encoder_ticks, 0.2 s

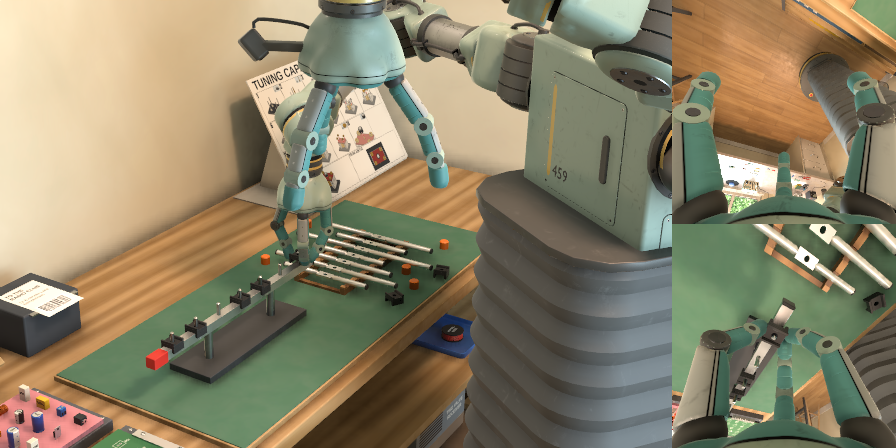R joints 98 89 -123 120 -126 81 65, 306 -468 104, 0 0 -100, -57 82 0, 16, tips 0 -30 148, 8 5 147, -7 5 147. L joints 132 28 -109 67 -108 136 -104, 525 226 535, 0 0 -100, 0 -100 0, 142, tips 0 82 147, 71 -41 147, -71 -41 147. Torso joints 486. Base. Camera 911 1122 906, -35 -85 -40, -92 38 1
3167,3064,649,3412,611,2974,2788,16,0,-30,148,8,5,147,-7,5,147,3548,2372,811,2808,815,3591,868,142,0,82,147,71,-41,147,-71,-41,147,486,0,0,2048

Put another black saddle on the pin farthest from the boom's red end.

3155,3058,641,3405,612,2951,2799,1,0,-17,144,3,-3,143,-3,-3,143,3548,2372,811,2808,815,3591,868,142,0,82,147,71,-41,147,-71,-41,147,486,0,0,2048
